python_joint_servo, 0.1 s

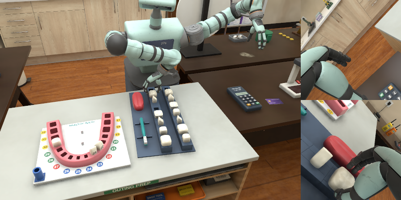R joints 121 36 -95 118 -113 127 -27, 370 -88 63, 0 0 -100, -12 -99 0, 43, tips 13 12 104, 18 67 105, 3 68 105. L joints 98 124 -54 116 135 -91 51, 417 415 292, 0 0 -100, -100 0 0, 81, tips 13 10 103, 18 -89 104, 3 -90 105. Torso joints 149. Base. Camera 1347 -363 733, -79 21 -58, 26 97 0
right.servo_j([2.106, 0.636, -1.658, 2.064, -1.978, 2.224, -0.473])
right.gripper.move(0.043)
right.move_thumb(0.013, 0.012, 0.104)
right.move_index(0.018, 0.067, 0.105)
right.move_middle(0.003, 0.068, 0.105)
left.servo_j([1.711, 2.165, -0.934, 2.025, 2.362, -1.593, 0.886])
left.gripper.move(0.081)
left.move_thumb(0.013, 0.010, 0.103)
left.move_index(0.018, -0.089, 0.104)
left.move_middle(0.003, -0.090, 0.105)
torso.move(0.149)
base.move(0.000, 0.000, 0.000)

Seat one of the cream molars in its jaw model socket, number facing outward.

right.servo_j([2.084, 0.626, -1.668, 2.061, -1.992, 2.208, -0.457])
right.gripper.move(0.035)
right.move_thumb(0.013, 0.016, 0.104)
right.move_index(0.018, 0.062, 0.105)
right.move_middle(0.003, 0.063, 0.105)
left.servo_j([1.711, 2.166, -0.934, 2.026, 2.363, -1.593, 0.886])
